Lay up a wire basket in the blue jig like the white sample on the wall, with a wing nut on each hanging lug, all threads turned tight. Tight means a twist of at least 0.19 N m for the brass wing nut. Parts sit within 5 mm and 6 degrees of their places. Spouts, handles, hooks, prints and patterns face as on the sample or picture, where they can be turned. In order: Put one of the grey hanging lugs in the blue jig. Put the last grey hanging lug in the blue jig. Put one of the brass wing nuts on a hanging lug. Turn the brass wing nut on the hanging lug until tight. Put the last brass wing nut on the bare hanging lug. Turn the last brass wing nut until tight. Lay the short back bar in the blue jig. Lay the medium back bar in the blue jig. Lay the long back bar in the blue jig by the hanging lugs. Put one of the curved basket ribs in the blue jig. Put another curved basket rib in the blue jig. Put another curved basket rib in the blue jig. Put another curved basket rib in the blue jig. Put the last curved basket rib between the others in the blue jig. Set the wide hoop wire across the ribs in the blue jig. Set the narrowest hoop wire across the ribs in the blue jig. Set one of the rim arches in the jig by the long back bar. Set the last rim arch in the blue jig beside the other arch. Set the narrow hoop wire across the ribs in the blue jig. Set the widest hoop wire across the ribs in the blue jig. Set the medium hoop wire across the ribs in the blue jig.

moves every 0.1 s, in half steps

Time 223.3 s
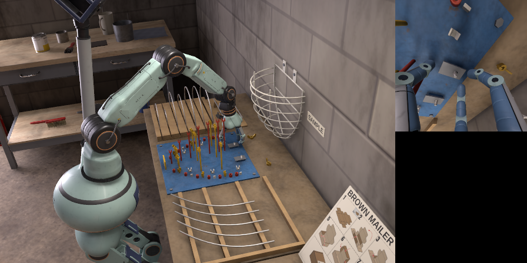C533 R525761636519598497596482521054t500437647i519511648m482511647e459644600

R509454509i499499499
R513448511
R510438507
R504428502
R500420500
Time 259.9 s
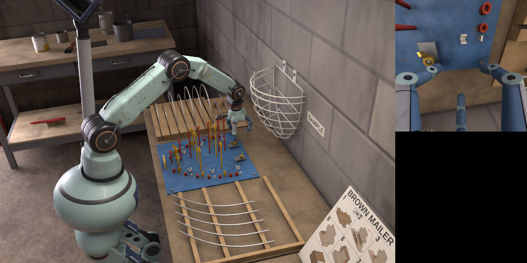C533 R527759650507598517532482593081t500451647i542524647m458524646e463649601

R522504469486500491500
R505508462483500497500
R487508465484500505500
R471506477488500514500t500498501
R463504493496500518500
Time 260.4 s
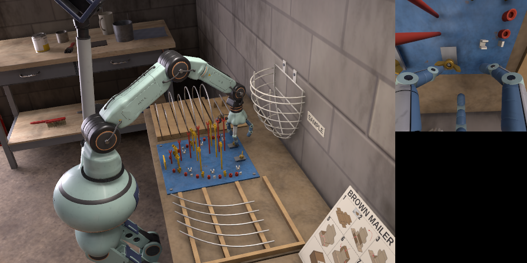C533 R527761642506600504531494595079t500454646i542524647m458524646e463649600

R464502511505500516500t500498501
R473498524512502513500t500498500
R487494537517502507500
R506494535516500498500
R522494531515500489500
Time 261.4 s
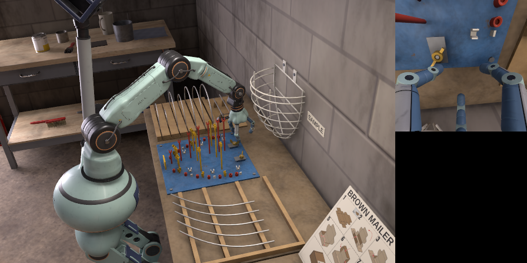C533 R530760646511599510531487594078t500454647i542524647m458524646e463649601

R485508466483500507500
R471506477489500515500t500498500
R463504493497500520500
R465500510505500516500t500497500
R474496529513500511500
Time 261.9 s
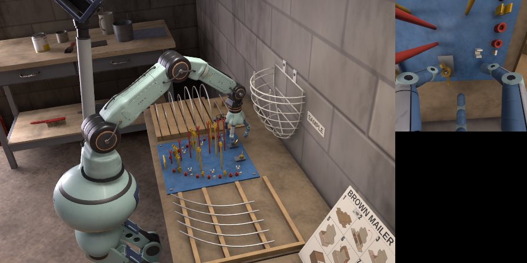C533 R523761643499600505532495595080t500452647i542524647m458524646e464650601

R489494535516502505500
R507494537519502499500
R523494528515500489500
R535496514507500483500t500503500
R538498497499500481500
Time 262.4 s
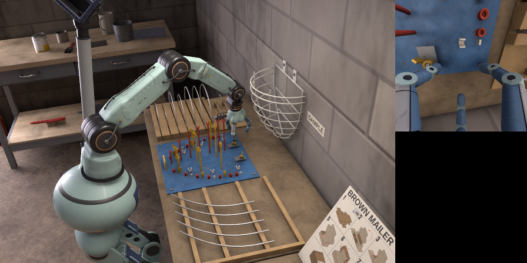C533 R527760650506598517531482593081t500451647i542524647m458524646e463650601

R532502479491502484500t500503500
R517506468484500492500
R499508464483500500500
R487508468485500506500
R480506480490500510500t500498500
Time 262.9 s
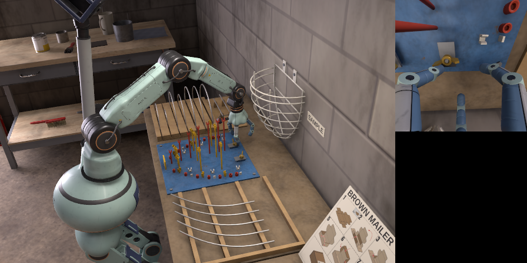C533 R529761643509599506531492595078t500455647i542524647m458524646e463650601

R479504491495500511500
R478502496498502511500t500494500
R483500500t500494500
Rt500493500
R490500500t500492500
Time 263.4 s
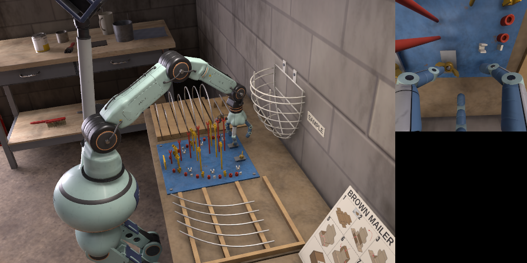C533 R526762642503600504531496595078t500455646i542524647m458524646e464650601

Rt500492500
R492500499500502503500t500491500
hold
R493500500t500492501
R491500501
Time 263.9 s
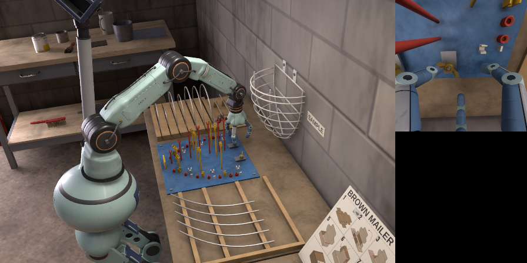C533 R525762642502600504531496595080t500452646i542524647m458524646e464650601

R488500501501502504500t500493501
R487500502
R490502503
Rt500495500
Rt500496500
hold
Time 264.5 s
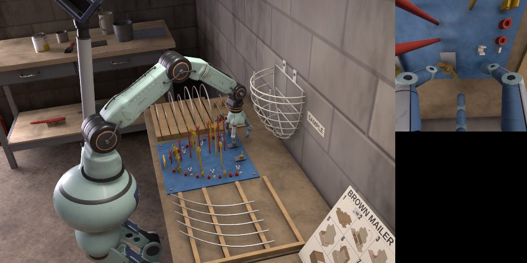C533 R525762642501600504531496595081t500450647i542524647m458524646e464650601

R497496500500504500500t500497500
R506488498501504494500
R510462497500502493500
R507430500t500501500
R503406500t500503500
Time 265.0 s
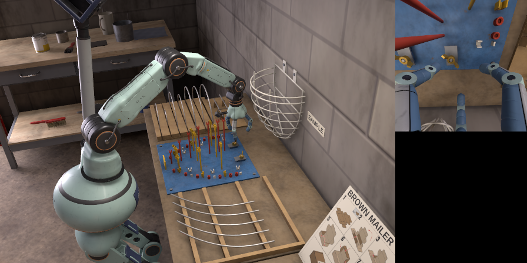C533 R526750641505600504531495595082t500448647i542524647m458524646e461646599

R497392500t500504500
R494390499
R492396499
R482412498500506500500
R467436502498516501500
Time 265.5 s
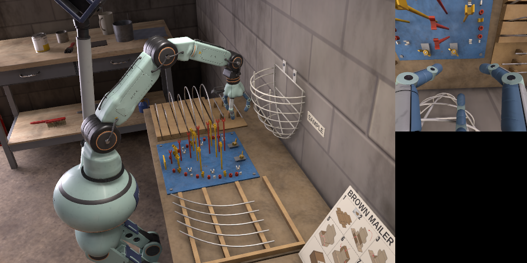C533 R524726641505600504533495594080t500451647i542524647m458524646e453633595

R450450509500528503500
R436458517501544504500
R439466525499562506500
R454470538497580507500
R485486551497588507500
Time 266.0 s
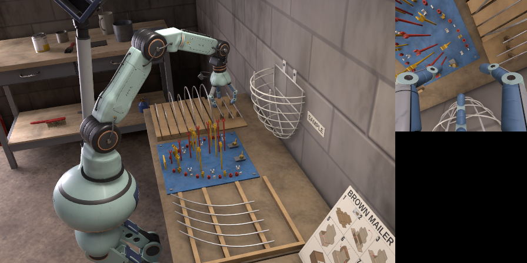C533 R509714647503600501574497567080t500451647i542524647m458524646e444625595

R524508557497586507500
R544532550499568506500
R542556534500544503500
R527552517500522500500
R512524506
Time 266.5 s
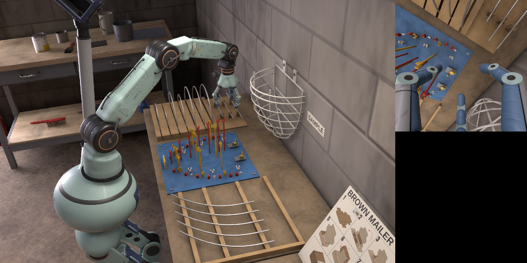C533 R517723658499600499598501520080t500452647i542524647m458524646e453639605

hold
hold
R500500500
Rt500499500i502501500m498501501
Rt500490502i509505502m491505502
Rt500482502i519511502m481511502
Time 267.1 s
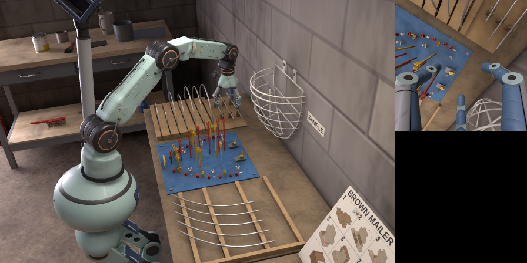C533 R518723658500600499598501520086t500449648i544525648m456525647e453640605

Rt500473500i525514500m476514500
Rt500476498i520512498m479512498
Rt500484497i512507497
hold
hold
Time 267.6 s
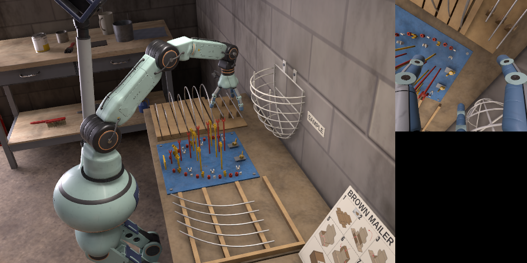C533 R518723658500600499598501520142t500418646i570541647m429541647e453640605

Rt500501500
R508494511t500514501i490494500m510494500
R523486535t500514500i489494500
R525486538t500511500i490494500m509495500
R512494521t500506499i491495499m509495499
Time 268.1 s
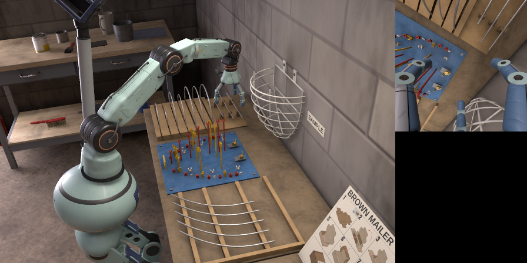C533 R522721664499600499598501520121t500432647i559534647m440535647e456646609

Rt500505500i490494500m509495500
Rt500505500i490494500m509495500
Rt500506500i489494500m510495500
Rt500507500i490494500m509495500
Rt500508500i490494500m509495500
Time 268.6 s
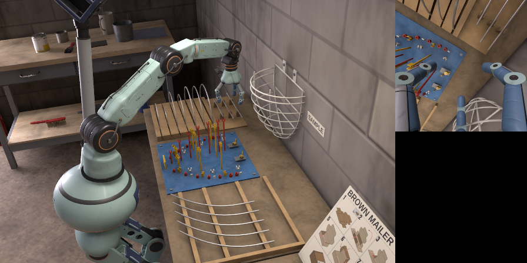C533 R522721664500600499598501520095t500440647i545526647m453527647e456647609

Rt500508500i489494495m510494498 B500502500
Rt500508500i490494492m510494495 B500505500
Rt500508500i488493487m510494491 B500509500
Rt500509499i490494491m511493488 B500514500
Rt500512493i490495494m510494491 B500518500
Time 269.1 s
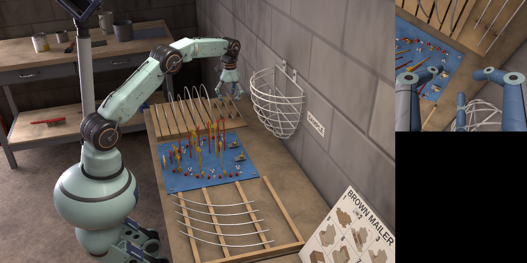C533 R521721668500600499598501520057t500455646i526515634m471516636e455647613

Rt500512490i491495498m509495495 B501520500
Rt500512488i489493499m509495498 B501524500
Rt500511492i495497500m511494499 B500527501
Rt500508496i495497500m505497500 B500529501
Rt500506499i497498500m505497500 B501532500
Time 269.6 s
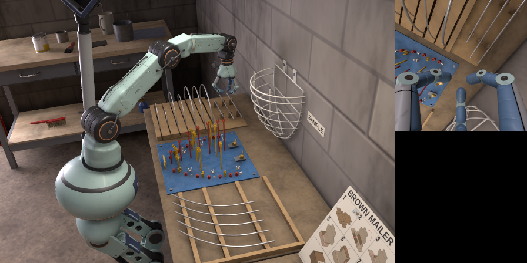C533 R518721682500600499598500520028t500473633i516509633m483510633e453647626

Rt500505500m503498500 B501533500
Rt500505500 B501535500
Rt500507500 B501537500
Rt500506500 B500538500
Rt500505500 B500538500
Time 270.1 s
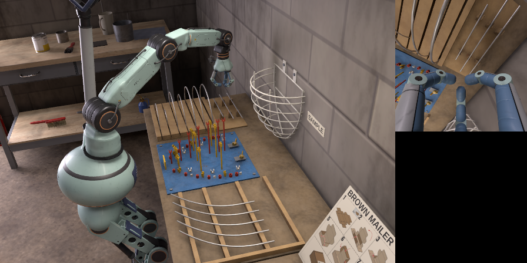C533 R514721702500600499598501520018t500482633i514508633m486508633e449647645

Rt500502499i496498498m504498498 B501539500
Ri499500500m501500500 B501537501
Rt500501500i500501500 B501537501
B501537500
Rm499501500 B501535500
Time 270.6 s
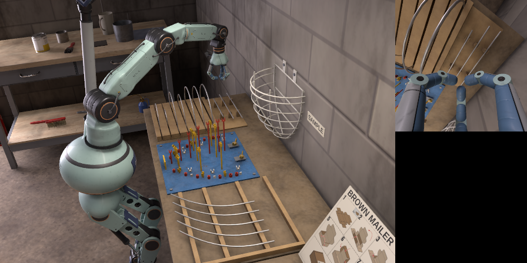C533 R511721722500600499598501520015t500484633i513508633m487508633e446647666

Ri501500500 B500533500
Rm499500500 B500530500
B500528500
B501526500
B501522500
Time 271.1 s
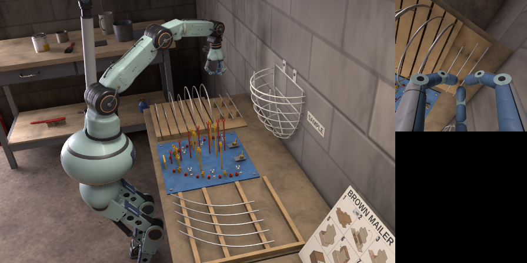C533 R508721737500600499598501520016t500484633i514508633m486508632e443647682

B500518501
B500515501
B500511500
B500507500
hold
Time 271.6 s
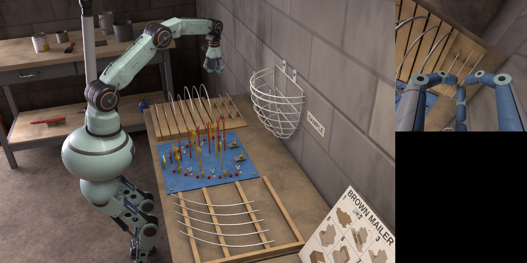C533 R506721744500600499598501520016t500484633i514508633m486508633e441647689

hold
R501486492502500499500
R503480483503500498500
R506506461509502496500
R508542440514502495500
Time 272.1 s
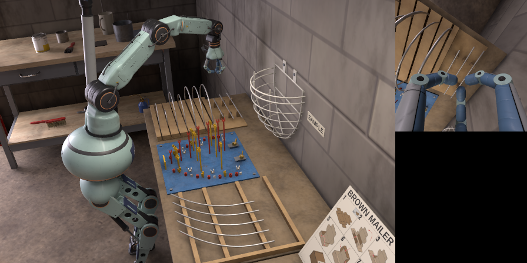C533 R507721738502600504598497520016t500484633i514508633m486508633e440642685

R509568434514502495500
R509584447512502496500
R506582471508500497500
R500574490
R493572497
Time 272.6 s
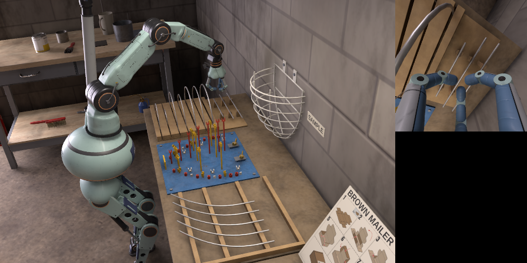C533 R508742729505599511598493519016t500484633i514508633m486508633e442639678

R489572498
R489562498
R492542499
R494524499
R497506500
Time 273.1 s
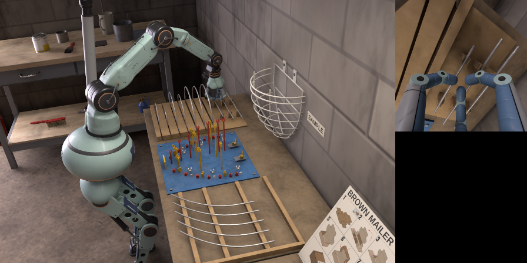C533 R506754729505599511598493519016t500484633i514508633m486508633e444644681

hold
hold
hold
R500512503
R499526506
R499532506
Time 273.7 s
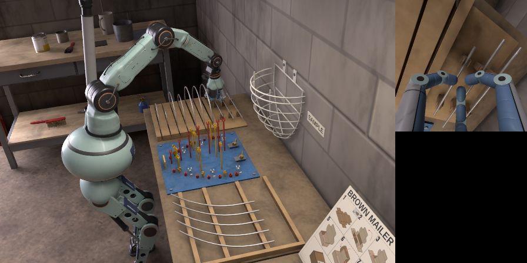C533 R506757729505599511598493519016t500484633i514508633m486508633e445645681

R501532504
R501528504
R500522503
R501512502
hold
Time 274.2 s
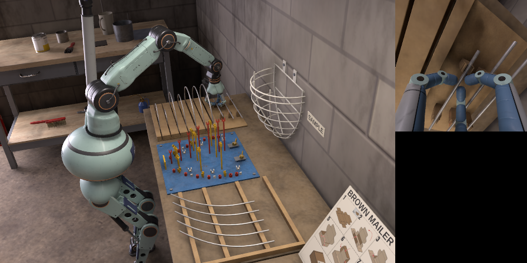C533 R506763730505599511598493519016t500484633i514508633m486508633e447649683

hold
hold
Rt500505500i496498500m504498500
hold
Rt500505500i496498500m504498500
Rt500499500i496497500m504497500
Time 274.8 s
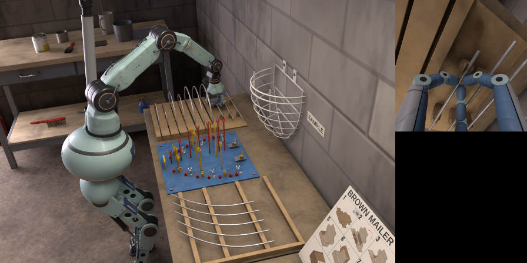C533 R506763730505599511598493519009t500488633i511506633m489506633e447649683

R500500500i496497500m505497500
Ri496497499
Ri495497499m505497499
Rt500503498i498499498m502498497
Rt500506496i494497495m506496494
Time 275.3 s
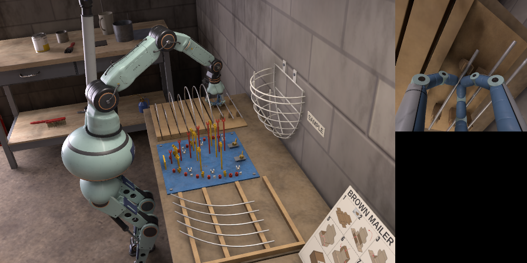C533 R506763730505599511598493519004t500486633i507504633m493504633e447649683

Rt500509494i491495492m510494491
Ri491494492
Ri492495493
Rt500504498i495497496m505497496
Rt500503499i497498498m503497498
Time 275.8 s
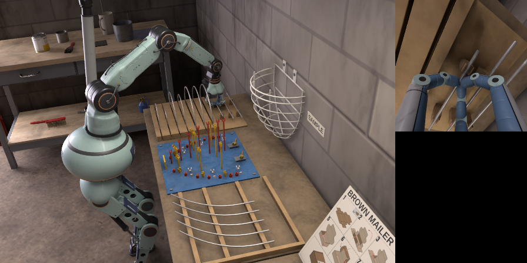C533 R506763730505599511598493519002t500488632i506504632m494504632e447649683

Rm503497497
R500490500
R500472500
R500458500m504497497
R501450502
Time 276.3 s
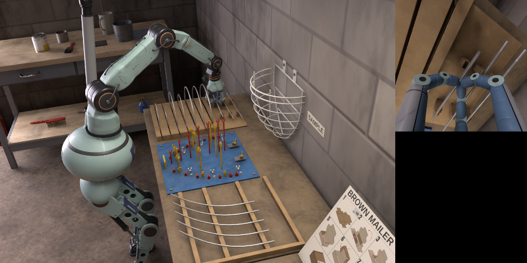C533 R506758730505599511598493519002t500488632i506504632m494504632e445646682

R506440501500502500500
R511428502
R511424492498508501500
R507432475500518503500
R502438459501528504500
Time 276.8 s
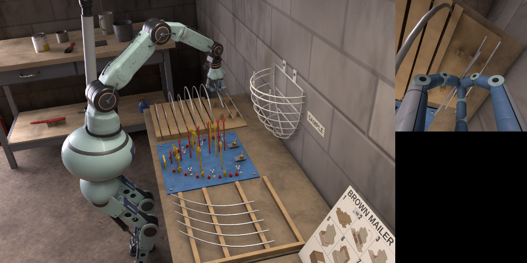C533 R508740728505599511599494512002t500488632i506504632m494504633e441638678

R496446444500536507500
R491452430500546507500
R485456417500552507500
R480460408499556508500
R477466403500558510500
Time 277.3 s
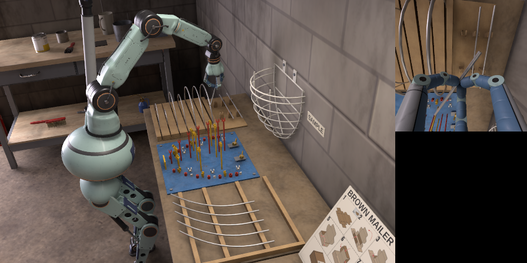C533 R505727708503599510595500469002t500488632i506504632m494504633e434625666

R474472403500560510500
R472476404499560508500
R470478401497560510500
R470482401497558510500
R469484399499558508500
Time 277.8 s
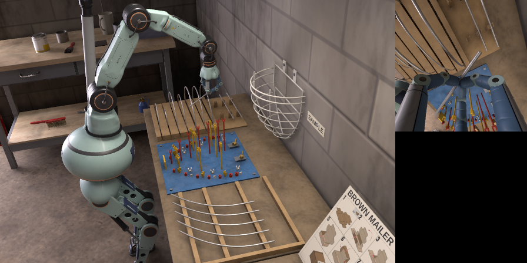C533 R497721681501600509563506423002t500488632i506504632m494504633e425615653

R468486402499560508500
R468490405496558508500
R467492403496558508500
R466494401496560508500
R465496404496560508500
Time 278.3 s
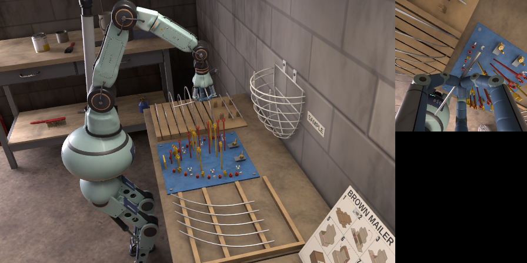C533 R487718655499600508512508401002t500488632i506504632m494504633e415609645

R465498404496560508500
R466500406496560508500
R467502403496562508500
R466506406496560508500
R466510406496562508500
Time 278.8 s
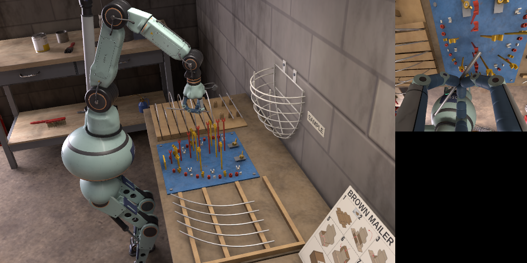C533 R477718629496600507454505411002t500488632i506504632m494504633e410607639

R468514407495562506500
R468520407493566507500
R468528412493566507500
R473540421493568507500
R480556435493568507500
